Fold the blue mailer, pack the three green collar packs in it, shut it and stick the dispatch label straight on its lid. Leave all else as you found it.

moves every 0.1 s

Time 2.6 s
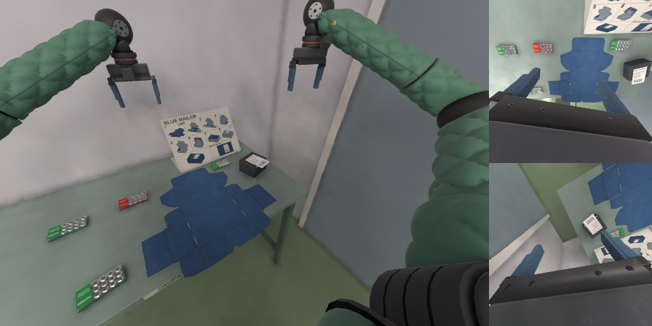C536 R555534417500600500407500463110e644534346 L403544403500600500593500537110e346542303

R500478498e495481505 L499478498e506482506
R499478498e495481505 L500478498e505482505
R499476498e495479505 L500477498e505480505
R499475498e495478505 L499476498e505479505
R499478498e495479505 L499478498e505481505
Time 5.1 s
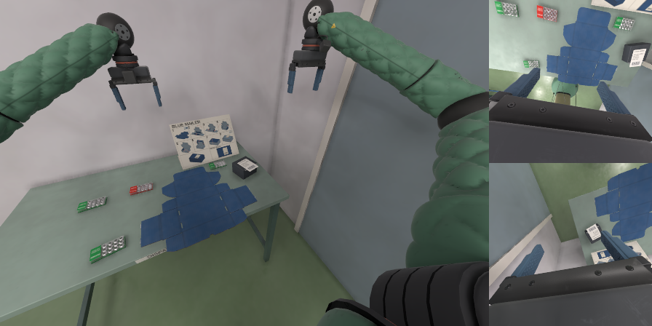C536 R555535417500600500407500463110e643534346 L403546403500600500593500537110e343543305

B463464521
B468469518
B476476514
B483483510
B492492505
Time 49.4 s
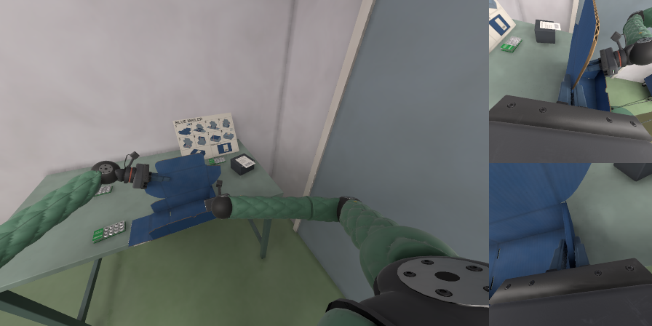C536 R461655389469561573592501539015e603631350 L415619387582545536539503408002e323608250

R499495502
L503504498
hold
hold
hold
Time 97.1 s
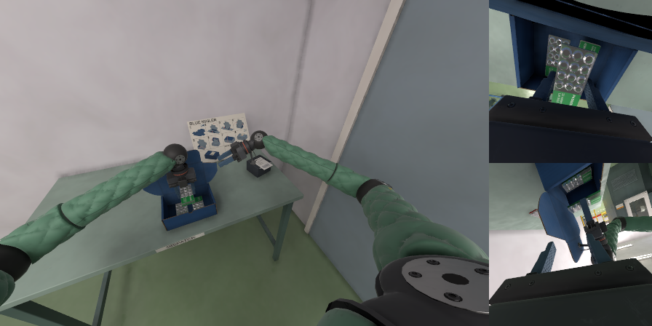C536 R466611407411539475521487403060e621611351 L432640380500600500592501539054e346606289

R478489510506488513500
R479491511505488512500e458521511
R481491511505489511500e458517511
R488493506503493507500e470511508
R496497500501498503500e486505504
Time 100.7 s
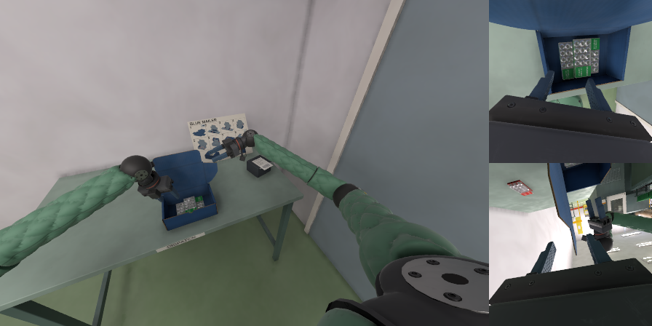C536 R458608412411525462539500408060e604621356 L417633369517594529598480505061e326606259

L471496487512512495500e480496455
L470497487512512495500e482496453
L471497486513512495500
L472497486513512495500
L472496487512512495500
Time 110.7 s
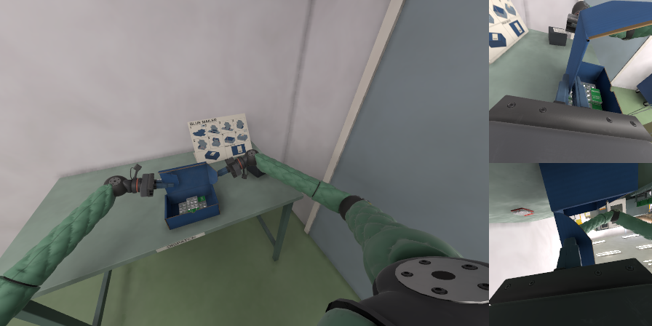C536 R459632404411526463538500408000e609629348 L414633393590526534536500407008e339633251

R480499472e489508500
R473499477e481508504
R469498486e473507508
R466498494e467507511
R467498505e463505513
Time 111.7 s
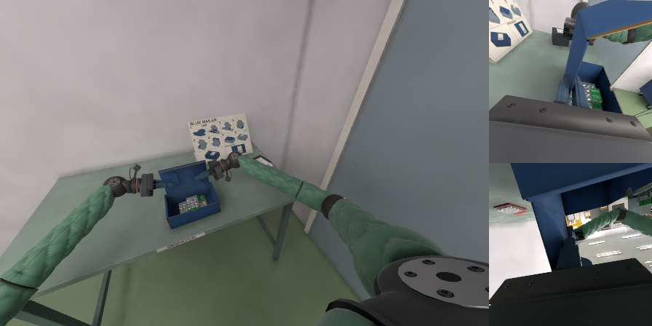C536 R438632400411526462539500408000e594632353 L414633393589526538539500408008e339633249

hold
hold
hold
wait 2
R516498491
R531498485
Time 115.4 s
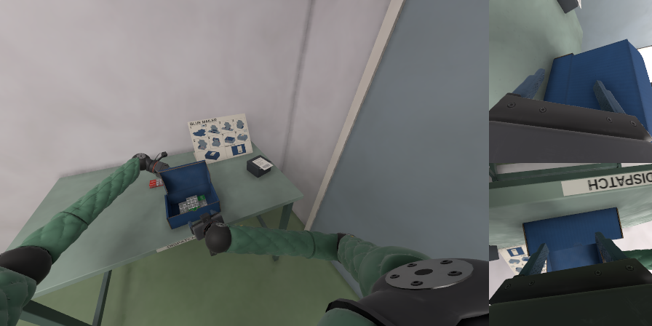C536 R450652358453549573416500446090e598658325 L420638412593536491525423442094e353615291

R476506502511514507500
R476505506511513506500
R481503509508509504500
R487501512505505502500e480505502
R494499508e490499506
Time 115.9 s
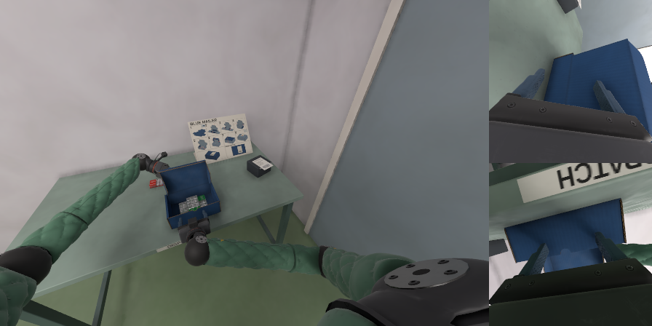C536 R440654363463534587408500461090e582668318 L420638412593536491525423442094e354615291

hold
R501499499
R501499499500500500500
hold
hold
R502499500 L502498499
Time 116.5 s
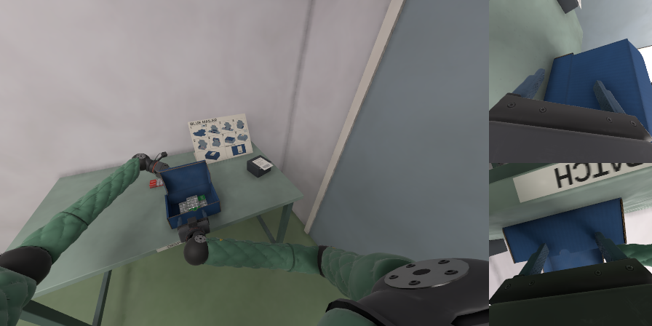C536 R440654363463534587408500461090e581668319 L420638412593536491525423441094e354615291

R503499500
hold
hold
hold
L509498494500499500500
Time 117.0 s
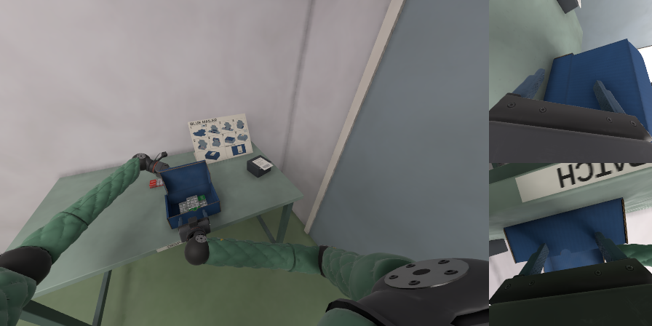C536 R440654363463534587408500461090e581668319 L420638412593536491525423442094e354615291

L516498489500497500500
L515498485
L512498482
L511501480e496506491
L510503479e496506490
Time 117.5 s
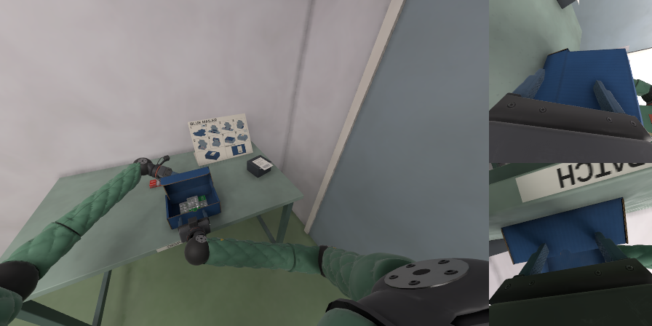C536 R440654363463534586408500461090e582668319 L427639403593537494527423442094e349619283

L510506480e498508491
L509508481e499508491
L508509483503501501500
R503498497 L506508487506501503500
R517495485500499500500 L504506492505500503500
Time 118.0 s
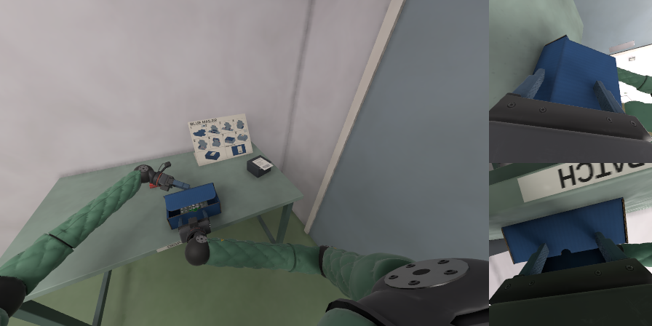C536 R441654362463534586408500461090e582668319 L431643395592539495528426439094e346622276

R530490472500497500500e529496493
R529479467e523496496
R520467471e506498500
R510456482e490498508
R502449495e479496517
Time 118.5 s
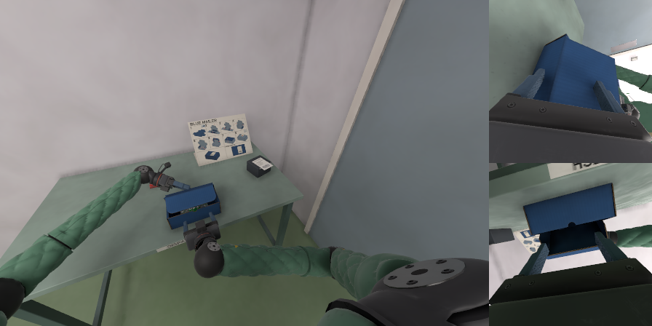C536 R452638349461534585409500458090e589667317 L431644395592539496529427438094e345623276

R495449509e472493525
R491454517e471490527
R494471512e482493518
hold
hold
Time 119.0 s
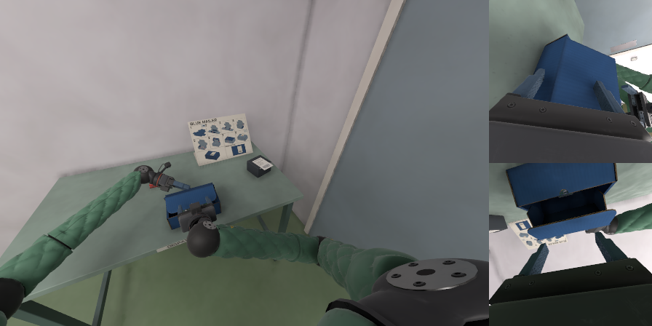C536 R449622354461534585409500458090e579664326 L431644395592539496528427438094e346623275

hold
hold
hold
R495503513
R489508524
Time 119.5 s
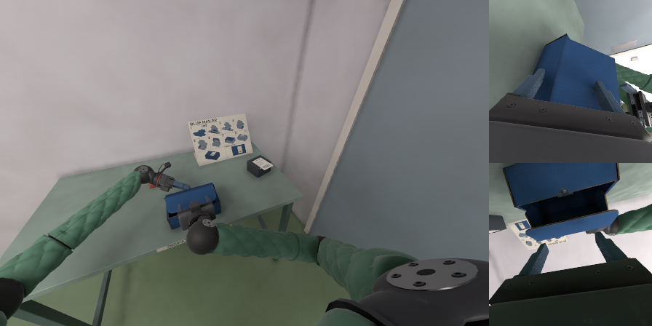C536 R448624358461534586409500459090e579664327 L431644395592539496528427438094e345623275

R490517522e503496505
R494522513
R497520509
R497515507
R497513508
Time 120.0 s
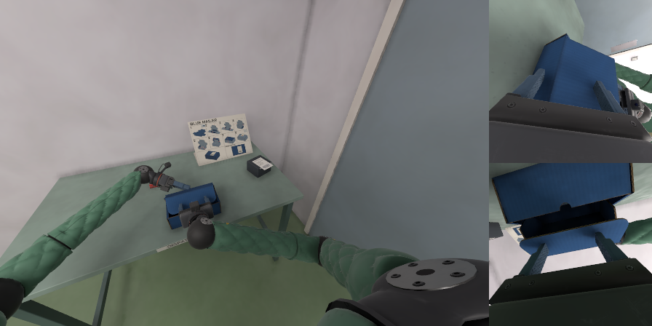C536 R444634365461534586409500459090e581664326 L431644395592539496529427438094e345623275

R496511510
R495508511e500497505
R495508511 L501499499501500500500
R498508505 L502499498503500501500
R500510500 L502500497506500503496
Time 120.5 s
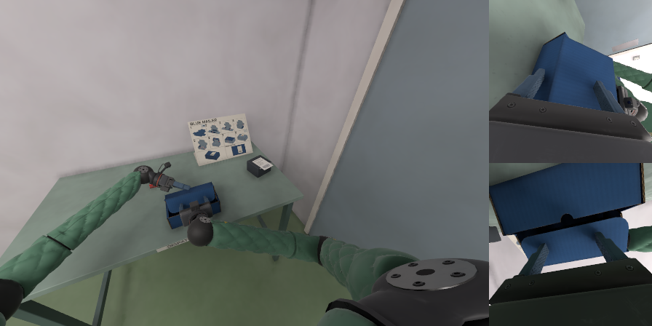C536 R442639370461534586409500459090e581664326 L431644395591540497529429436094e345623275

R502510497 L502502496509500504500
R502510496 L502503496510500505500
R502509495 L503504496510501505500
R504508492 L502504496509501505500
R511502478e510502493 L502503497506500503500
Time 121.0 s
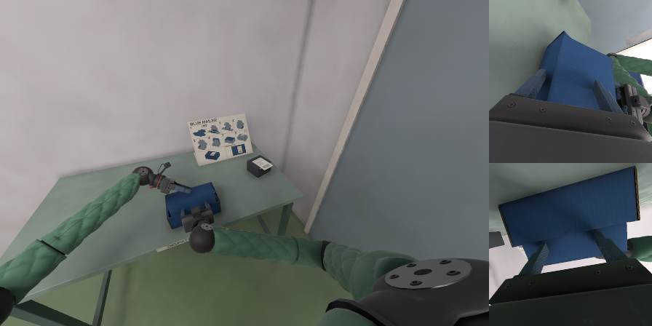C536 R444645366461534586409500459090e584666322 L431645393588547504534444425090e343623271

R517496465e513503490 L502502498504500502497
R514496473 L502503498506500503500
L502504497510500505497e498500497
L502506497513500506500e497500495
R500499500 L502506497513500506500
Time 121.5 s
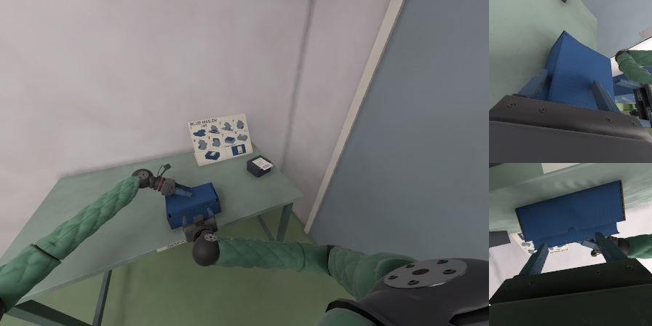C536 R448644358461534585409500458090e587667319 L432648393585552513537459417084e341623268

L501507498511500506500
L501506498509500505500
L501504498506500503500
hold
hold
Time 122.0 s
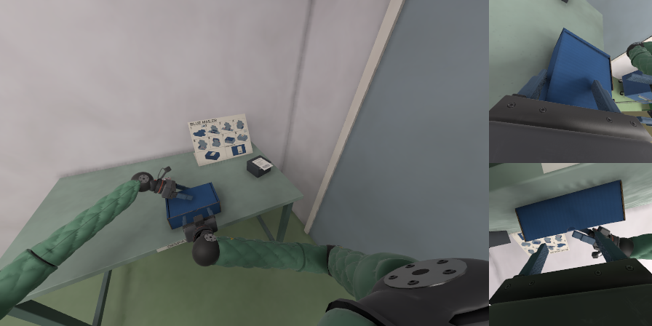C536 R448644358461534586409500458090e587667319 L432650392582554518539471413085e340624265

hold
R503483495 L500490503500500501515
R505467490e490498509 L498479505
R506460488e487496512 L499467504
R508464492501500499460e490494514 L499464501500499501460
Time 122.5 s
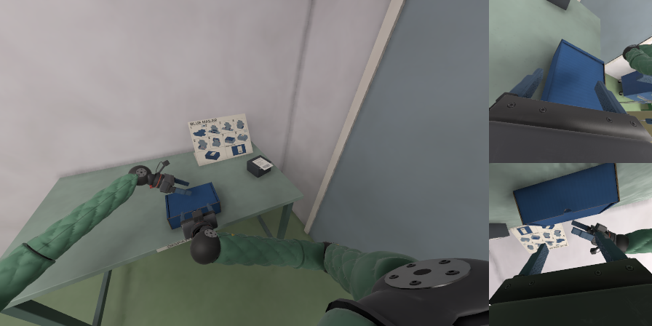C536 R450631354461534585409500458090e584666321 L431640394582555518540471413100e339621267

R516477507504497494460e511483520 L496473499497494503460
R524491524507494488460e534472525 L494488498493488505460
R529498531508494485460e545465525 L493494498491486507460
R531498533509493484466e547460524 L492494498490486507460
R529498532509493485500e546460520 L492494497490486507476
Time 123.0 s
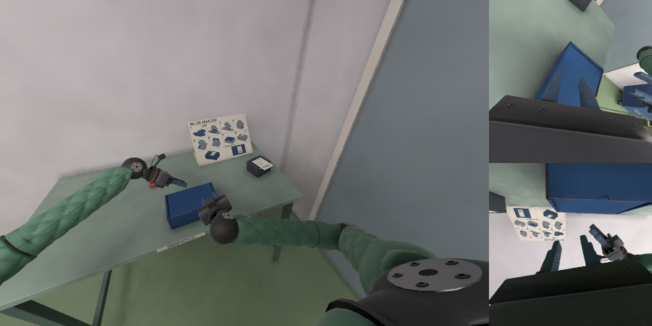C536 R463627368460532586417528451030e601651332 L427635393570566527561464429029e332611266

R530498533509493485500e545458517 L491495496490486507500
R529498532508493485500e543457514 L491494495491486507500
R529498531508493485500e540458510 L491495495491486507500
R529498532509493484500e538458508 L491494495490486507500
R529499532509493484500e535459505 L490494496490486507500
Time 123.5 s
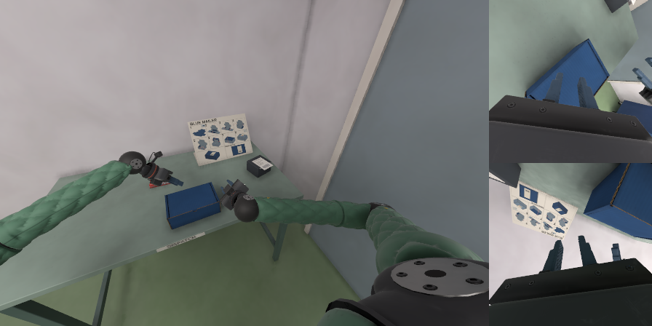C536 R478627386458530585437558448030e624628339 L422632391552580530582463455029e328601267

R528498531508493485500e532460503 L490494495491486507500
R528498531508494485500e530463501 L491494494491486507500
R529499529509494485500e527464499 L490494495490486507500
R529499528509493485500 L490494495490487507500
R531500527508493485500 L490494494491487507500
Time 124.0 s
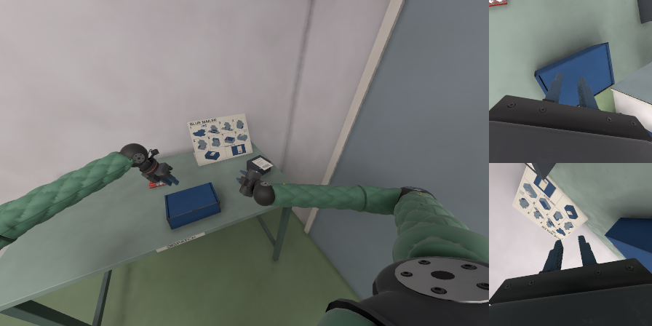C536 R494627403455529585463580453030e642607337 L416630389533591526594470485029e327592270

R533500525508493485500 L490494493491486507500
R534501524509493484500 L490493493490486507500
R533501523509493485500 L491492494490486507500e505487515
R535502525509493485500 L490494494490486507500e506486516
R534502524508493485500 L490494493491487507500
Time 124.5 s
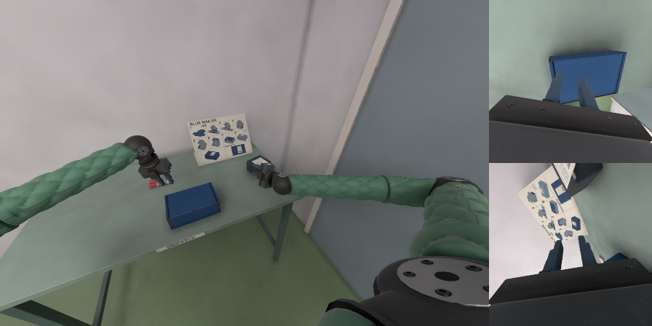C536 R513629417453529583495593464030e655590330 L411627386515598515597483515029e327585276

R534502524508494484500 L490493493491486507500
R533501523509494485500 L490493493491486507500
R534501524509493485500 L490493493490486507500
R534502524508493484500 L491493493491487507500
R534502524508493485500 L494495495494492504500
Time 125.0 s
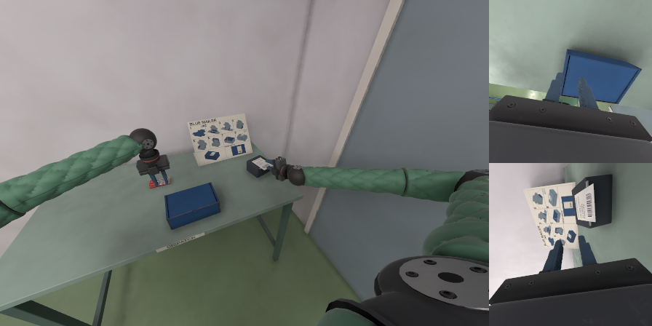C536 R532631430451530582526595480030e663578324 L406624383500600501591499540029e329580281

R535501524509493485500 L497498497
R535501524509493484500
R532501522508494485500
R519500512505497492500
hold
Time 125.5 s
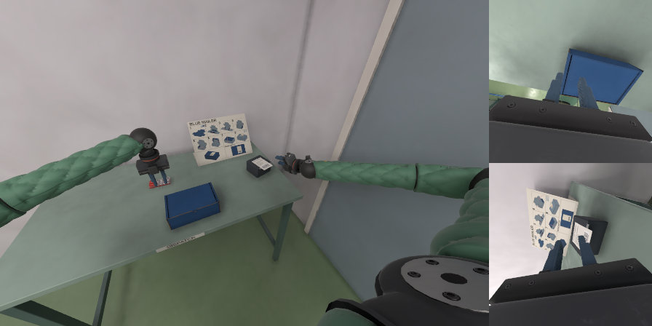C536 R547632441450531581548588496030e666572320 L405624383500600500591500541029e330579282

R500498499
R499498499500500500500
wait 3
R499498497
R498497497 L499499498
hold
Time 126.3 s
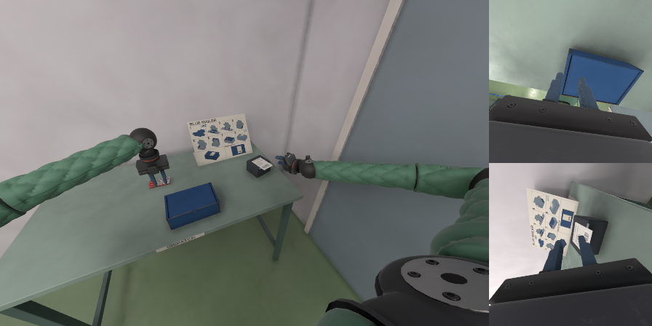C536 R546632441450531581548588496030e666572320 L405624383500600500591500541029e330579282

L499498498
L499498498
hold
R498503499501500504500
R493510499501500511500e492517508
R490516498501499516500e490523509
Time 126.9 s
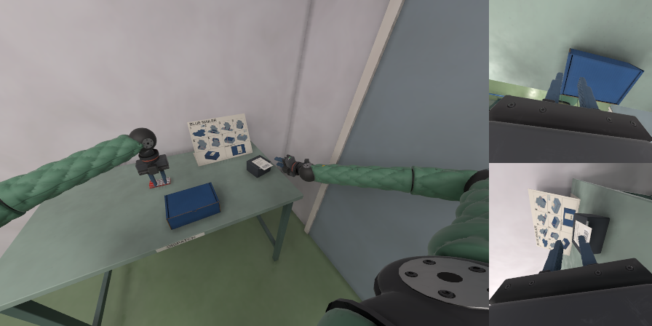C536 R544635441446525581538593497030e666575320 L405624383500600500591500541029e329579282

R489516499501499517500
R490518498501500517500
R489518497502500518500
R489516500502499517500
R486516506501499515500
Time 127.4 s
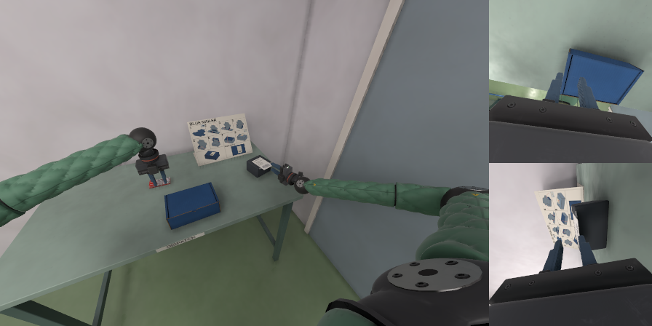C536 R539645442441505580507600499030e661591321 L405624383500600500591500541029e329579281

R484513511501500511500e478543507
R486506513
R490500511
R495497506
hold
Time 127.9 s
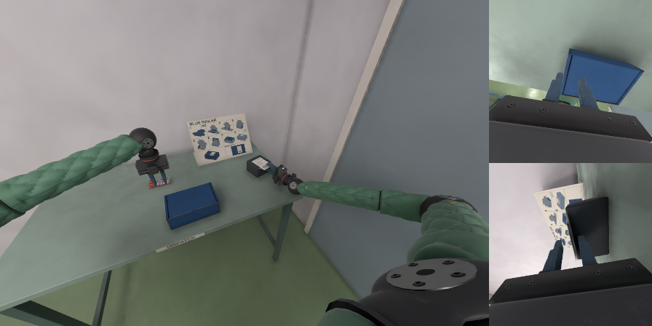C536 R534649447441500580500600500030e655603323 L405624383500600500591500541029e330579281

hold
R500498498500500500470
hold
R499498499
hold
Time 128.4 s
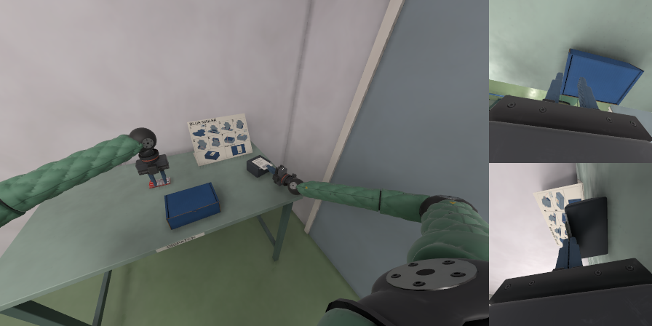C536 R534649447441500580500600500000e655603323 L405624383500600500591500541029e330579281

R499493498
R500488497
R502481495
R505473492
R507468491
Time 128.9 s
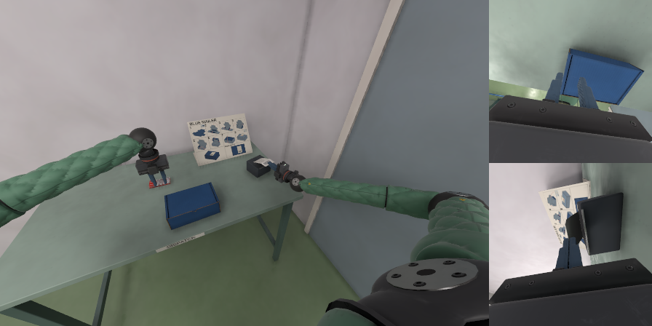C536 R535640445441500580500600500000e658598322 L405624383500600500591500541029e330579281

R507464489
R500466485500501500500
R479480478500503500500
R461492472500505500500e486514514
R455496470500506500500e480520518
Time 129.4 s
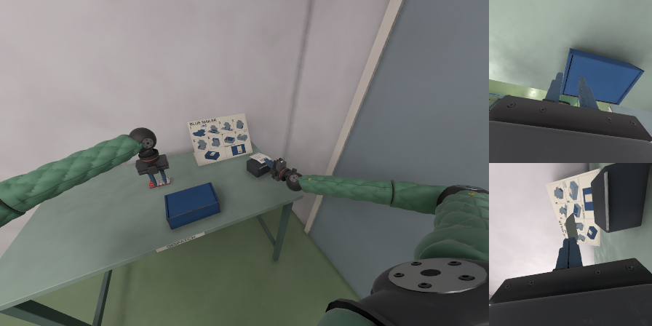C536 R526629435445500584500600500000e659592323 L405624383500600500591500541029e329579282

R455496470501507500500
R456497469501507500500
R457497469500506500500
R456496469500506500500e468533519
R456496469500506500500e464534519
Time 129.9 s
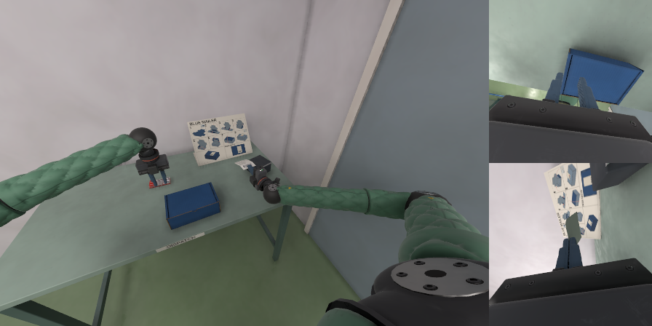C536 R502628419456500590500600500000e647606331 L405624383500600500591500541029e330579282

R455497469500506500500e460537518
R457498469500505500500e459537515
R458497467e460535512
R459498464501502500500e459534510
R460498463e459532508
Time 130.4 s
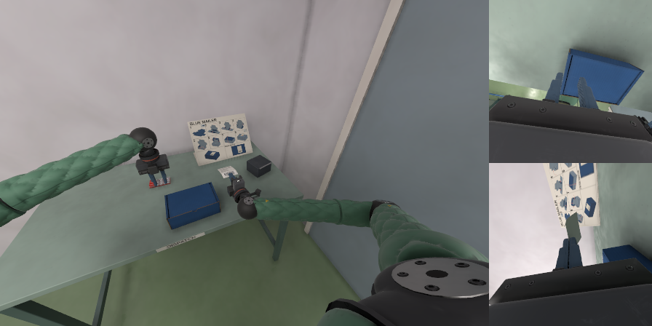C536 R479628401462500593500600500000e627625338 L406624383500600500591500541029e330579282

R460499463e458530507
R459499462e456531505
R459499463e454530504
R458500464e452529502
R456502466e449529501
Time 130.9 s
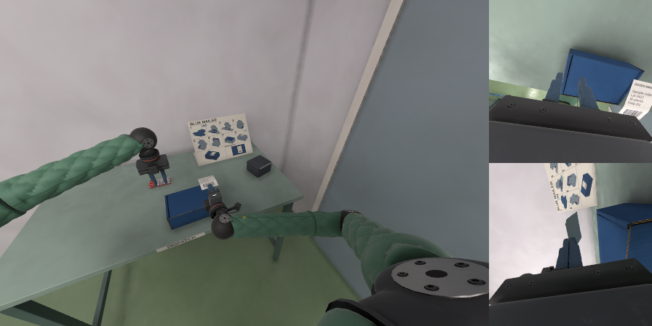C536 R457629382462500593500600500000e604641340 L406624383500600500591500541029e331579282

R455504469e448527500
R461504474e455521499
R480501487
R495500495
hold
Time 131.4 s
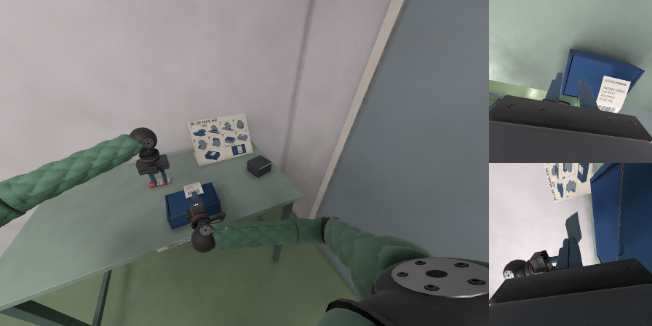C536 R444630374462500593500600500000e588650340 L406624383500600500591500541029e331579282

hold
hold
R501498500
R502499501
hold
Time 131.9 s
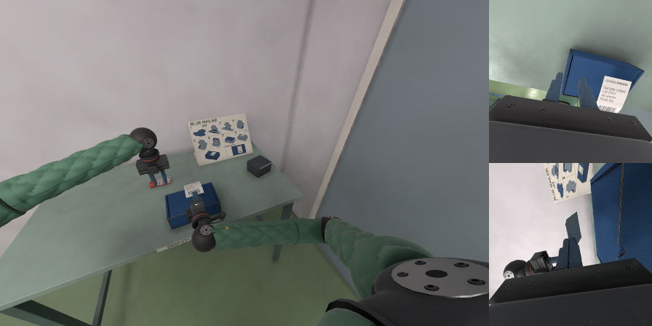C536 R444630374462500593500600500000e588650340 L406624383500600500591500541029e331579282

hold
hold
R500513501 L517505507
R499526503 L534512514e522509527
R500525503 L542515517e527509532
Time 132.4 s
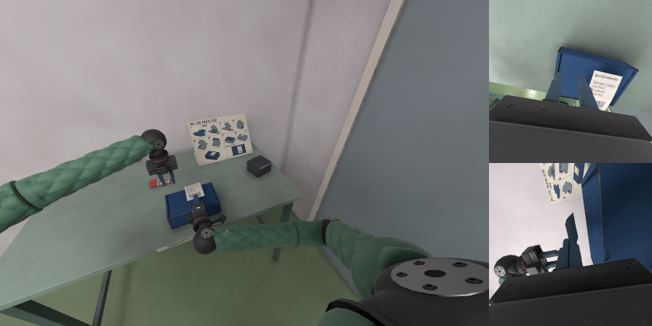C536 R444638375462500593500600500000e589651338 L415628387500600500591500541029e335581287

R501516501 L540514518e528509531
R501512499 L538518515
R501510498 L532522511
R500507498 L529529508
L522532506
